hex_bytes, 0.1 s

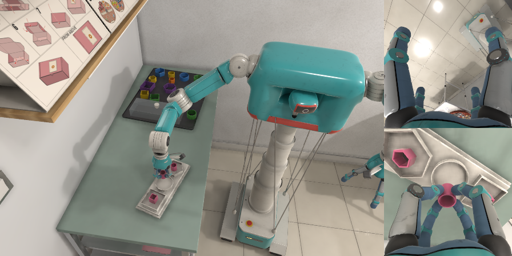R -118 977 722, 1 100 0, -65 1 -76, 23, tips 0 -18 122, 16 0 122, 0 18 122, -20 0 123. L 559 706 482, 0 100 0, -96 0 29, 126, tips 0 73 123, 73 0 123, 0 -73 123, -73 0 123. Base. Camera 1929, 1 69 72, 100 -1 0

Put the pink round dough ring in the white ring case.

809808813800800800EF9800800800800800800800800800800800800800800800800800800000800800800800800800800800800800800800800800800
